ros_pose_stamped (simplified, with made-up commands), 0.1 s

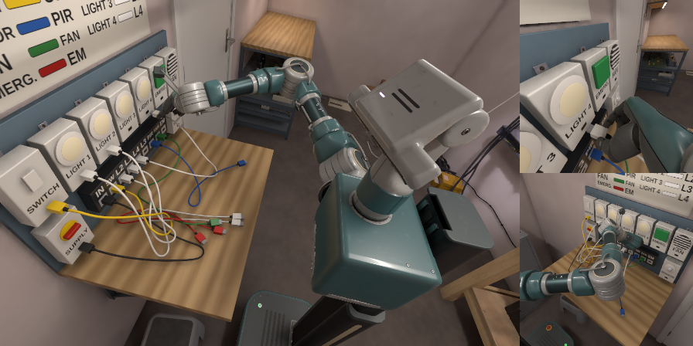R 641 -340 251, 65 8 -75, 12 -99 -1, 7, tips 16 32 124, 15 63 125, 7 45 62, -10 43 56, -22 42 51. Base. Camera 253 312 738, 3 -71 -71, -97 -19 15
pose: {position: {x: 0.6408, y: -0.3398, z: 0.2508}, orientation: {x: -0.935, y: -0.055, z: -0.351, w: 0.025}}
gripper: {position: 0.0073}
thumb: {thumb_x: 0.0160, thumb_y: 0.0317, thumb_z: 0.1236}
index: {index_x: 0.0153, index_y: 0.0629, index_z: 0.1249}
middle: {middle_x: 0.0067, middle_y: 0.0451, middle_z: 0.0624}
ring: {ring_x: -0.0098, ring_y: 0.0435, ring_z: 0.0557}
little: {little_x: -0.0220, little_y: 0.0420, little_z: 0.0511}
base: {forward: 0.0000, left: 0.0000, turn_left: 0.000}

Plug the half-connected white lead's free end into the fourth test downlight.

pose: {position: {x: 0.6426, y: -0.3403, z: 0.2507}, orientation: {x: -0.938, y: -0.059, z: -0.341, w: 0.026}}
gripper: {position: 0.0000}
thumb: {thumb_x: 0.0170, thumb_y: 0.0587, thumb_z: 0.1126}
index: {index_x: 0.0203, index_y: 0.0349, index_z: 0.1129}
ring: {ring_x: -0.0099, ring_y: 0.0437, ring_z: 0.0555}
little: {little_x: -0.0213, little_y: 0.0414, little_z: 0.0520}
base: {forward: 0.0000, left: 0.0001, turn_left: 0.000}
